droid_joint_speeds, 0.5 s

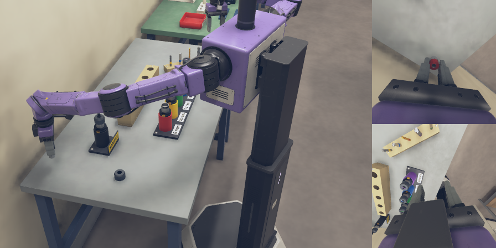R joints 145 96 44 120 -46 -125 112, 390 -419 274, 0 0 -100, -68 -73 0, 54. L joints 80 59 79 58 -60 -84 69, 556 519 93, 0 0 -100, -72 69 0, 24. Torso joints 828. Base. Camera -513 1283 1125, 42 -68 -60, -84 -54 1

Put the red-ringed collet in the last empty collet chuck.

[0.00, 0.00, 0.00, 0.00, 0.00, 0.00, 0.00, 0.43, 0.45, 0.31, 0.02, 0.75, 0.14, -0.54, 0.68, 1.00, -0.001, 0.000, 0.000, 0.000]
